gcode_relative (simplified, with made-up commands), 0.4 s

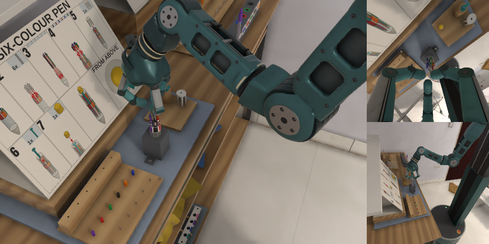R 490 -82 172, 0 -1 -100, -92 -38 1, 12, tips 0 -14 137, 13 7 136, -13 7 136. Base. Camera 146 419 760, 32 -61 -73, -89 -46 0

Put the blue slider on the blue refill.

G91 G1 X8.6 Y39.8 Z-22.0 A0.3 B-0.3 C15.6 S12.8
